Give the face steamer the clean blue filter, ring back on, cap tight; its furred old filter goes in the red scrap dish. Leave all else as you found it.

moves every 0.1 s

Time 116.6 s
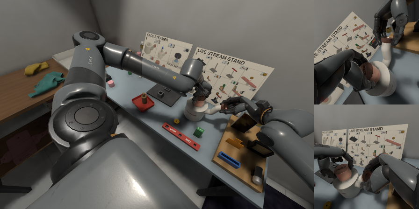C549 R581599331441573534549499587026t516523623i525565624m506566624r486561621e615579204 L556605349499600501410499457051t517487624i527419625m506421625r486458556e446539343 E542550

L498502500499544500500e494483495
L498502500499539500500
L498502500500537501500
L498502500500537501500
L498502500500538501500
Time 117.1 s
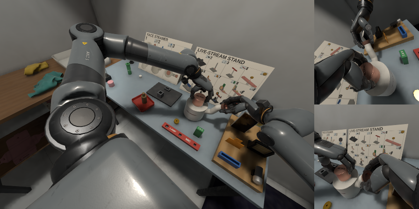C549 R580599331441573534549499587026t517523623i525565624m506566624r486561621e615579205 L556605349500600501404500528051t517487624i527419625m506421625r486458556e447534343 E542550

Rt504517496m499495498 L498502500500541501500e525510508
Rm499495498 L499502500500546501500
Rm499495498 L499502499500551502500
Rt503520495i499484495m499494498 L498502499500553502500e545516505
Rt504523494i499483494m499493498 L498502500500553502500
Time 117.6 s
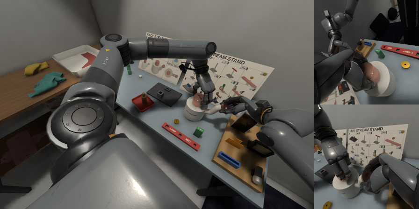C549 R580599331441573534549499587026t517524623i525565624m506566624r486561621e615579205 L556605349501600500463500593051t517487623i527419625m506421625r486458556e465542347 E542550

Rt504526492i499481493m499493497 L499502500500553502500e550511497
Rm499493497 L498502500500552501500
Rm499493497 L498502500501552501500e543503492
Rm499492497 L498502500502553501500
L499502500502553501500e534487489
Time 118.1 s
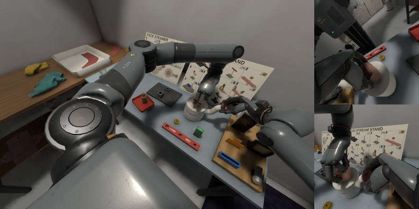C549 R580599331441573534549499587025t516524623i525565624m506566624r486561621e615579205 L556605349501600500557500582051t517488623i527420625m506421625r486458556e488545344 E542550

L499502500501544502500e527475488
Rt505523494i499482494m499493498 L498501500501524502500
Rt504520495i499483495m499494498
Rm499493498
Rt504523493i499482493m499492497
